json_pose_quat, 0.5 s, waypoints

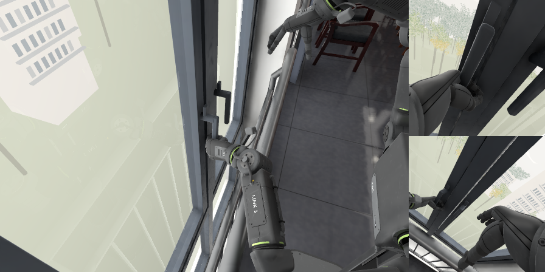R 467 -141 1617, 0 0 -100, 100 0 0, 81, tips 13 -10 103, 18 89 104, 3 90 105, -11 90 102, -24 88 86. L 621 -11 1368, 28 -84 -46, -95 -33 2, 0, tips 14 -40 102, 18 -48 106, 4 -39 104, -11 -43 102, -23 -52 91. Camera 453 501 1957, 26 -63 -74, -93 -36 -2
{"right": {"position": [0.467, -0.141, 1.617], "rotation": [0.001, 0.707, 0.707, -0.001], "gripper": 0.081, "thumb": [0.013, -0.010, 0.103], "index": [0.018, 0.089, 0.104], "middle": [0.003, 0.090, 0.105], "ring": [-0.011, 0.090, 0.102], "little": [-0.024, 0.088, 0.086]}, "left": {"position": [0.621, -0.011, 1.368], "rotation": [0.307, 0.699, -0.493, 0.417], "gripper": 0.000, "thumb": [0.014, -0.040, 0.102], "index": [0.018, -0.048, 0.106], "middle": [0.004, -0.039, 0.104], "ring": [-0.011, -0.043, 0.102], "little": [-0.023, -0.052, 0.091]}}

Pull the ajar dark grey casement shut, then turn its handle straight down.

{"right": {"position": [0.468, -0.144, 1.617], "rotation": [0.001, 0.707, 0.707, 0.000]}, "left": {"position": [0.621, -0.024, 1.367], "rotation": [0.309, 0.698, -0.493, 0.417], "thumb": [0.012, -0.036, 0.102], "index": [0.018, -0.047, 0.105], "middle": [0.004, -0.040, 0.105], "ring": [-0.010, -0.042, 0.102]}}
